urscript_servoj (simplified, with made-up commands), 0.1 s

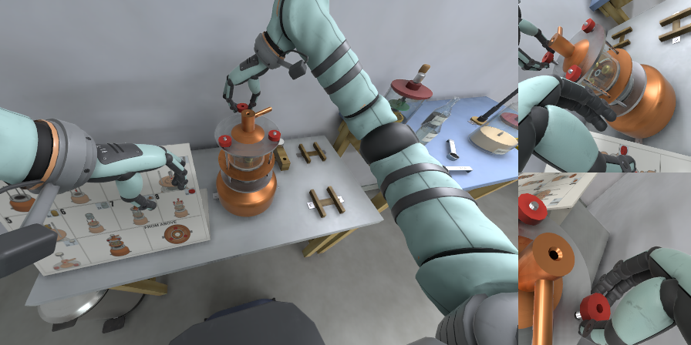R joints 87 42 -28 83 122 -111 9, 596 -88 289, 10 -3 -99, 20 98 -1, 21, tips 12 23 104, 20 58 105, 6 57 104. L joints 107 74 -57 141 113 -80 73, 382 75 283, 0 0 -100, -66 75 0, 36, tips 13 -15 104, 20 -64 106, 6 -63 105. Torso joints 144. Base. Head -14 37. Camera 213 -21 525, 59 -19 -79, -23 -97 6
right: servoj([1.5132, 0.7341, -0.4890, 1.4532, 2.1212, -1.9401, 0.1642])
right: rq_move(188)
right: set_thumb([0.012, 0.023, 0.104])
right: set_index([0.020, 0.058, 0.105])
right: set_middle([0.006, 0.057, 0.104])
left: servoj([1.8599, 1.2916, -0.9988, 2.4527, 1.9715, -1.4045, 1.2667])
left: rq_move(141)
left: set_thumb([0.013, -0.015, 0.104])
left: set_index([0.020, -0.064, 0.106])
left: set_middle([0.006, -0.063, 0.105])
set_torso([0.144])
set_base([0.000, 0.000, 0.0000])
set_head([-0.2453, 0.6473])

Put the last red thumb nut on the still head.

right: servoj([1.4992, 0.7330, -0.4876, 1.4610, 2.1103, -1.9326, 0.1574])
right: rq_move(234)
right: set_thumb([0.014, 0.035, 0.101])
right: set_index([0.019, 0.050, 0.103])
right: set_middle([0.005, 0.051, 0.103])
left: set_thumb([0.012, -0.016, 0.105])
left: set_index([0.020, -0.063, 0.106])
left: set_middle([0.006, -0.064, 0.105])
set_base([0.000, 0.000, 0.0001])
set_head([-0.2453, 0.6490])
